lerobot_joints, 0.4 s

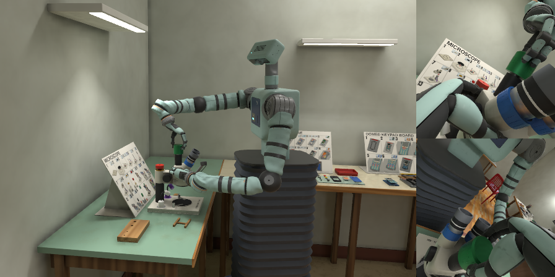R joints 83 21 -67 61 151 -108 -53, 452 29 301, 0 0 -100, -79 62 0, 43, tips 13 10 105, 20 65 105, 5 65 106. L joints 8 20 -19 91 120 -43 1, 436 56 190, -8 -99 -13, -99 9 -13, 72, tips 12 4 105, 19 -82 106, 5 -79 107. Torso joints 335. Base. Camera 460 1665 631, -9 -98 -17, -100 9 2
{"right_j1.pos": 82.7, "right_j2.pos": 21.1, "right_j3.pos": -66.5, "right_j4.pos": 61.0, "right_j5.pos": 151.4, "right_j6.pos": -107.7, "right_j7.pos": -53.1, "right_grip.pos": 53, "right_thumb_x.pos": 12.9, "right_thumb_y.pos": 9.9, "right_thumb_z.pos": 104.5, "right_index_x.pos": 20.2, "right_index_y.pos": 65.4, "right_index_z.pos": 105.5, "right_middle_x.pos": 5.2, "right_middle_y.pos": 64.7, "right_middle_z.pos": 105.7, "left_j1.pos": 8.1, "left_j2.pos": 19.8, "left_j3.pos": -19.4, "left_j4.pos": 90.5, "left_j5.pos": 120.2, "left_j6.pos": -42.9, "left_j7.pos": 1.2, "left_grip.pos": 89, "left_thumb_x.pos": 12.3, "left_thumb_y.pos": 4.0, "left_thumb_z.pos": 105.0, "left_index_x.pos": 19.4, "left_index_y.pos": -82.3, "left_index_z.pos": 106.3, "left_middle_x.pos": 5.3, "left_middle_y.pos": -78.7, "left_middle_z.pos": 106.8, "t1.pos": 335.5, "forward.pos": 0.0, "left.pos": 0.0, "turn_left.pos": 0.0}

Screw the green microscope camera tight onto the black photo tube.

{"right_j1.pos": 79.6, "right_j2.pos": 33.4, "right_j3.pos": -68.7, "right_j4.pos": 82.4, "right_j5.pos": 130.5, "right_j6.pos": -75.7, "right_j7.pos": -27.2, "right_grip.pos": 29, "right_thumb_x.pos": 16.7, "right_thumb_y.pos": 52.1, "right_thumb_z.pos": 89.5, "right_index_x.pos": 18.1, "right_index_y.pos": 45.1, "right_index_z.pos": 100.4, "right_middle_x.pos": 4.2, "right_middle_y.pos": 45.5, "right_middle_z.pos": 98.4, "left_j1.pos": 8.0, "left_j2.pos": 19.8, "left_j3.pos": -19.3, "left_j4.pos": 90.5, "left_j5.pos": 120.3, "left_j6.pos": -43.0, "left_j7.pos": 1.0, "left_grip.pos": 71, "left_thumb_x.pos": 11.5, "left_thumb_y.pos": -25.0, "left_thumb_z.pos": 106.0, "left_index_x.pos": 18.5, "left_index_y.pos": -68.9, "left_index_z.pos": 108.2, "left_middle_x.pos": 4.8, "left_middle_y.pos": -59.3, "left_middle_z.pos": 104.8, "t1.pos": 335.5, "forward.pos": 0.0, "left.pos": 0.0, "turn_left.pos": 0.0}
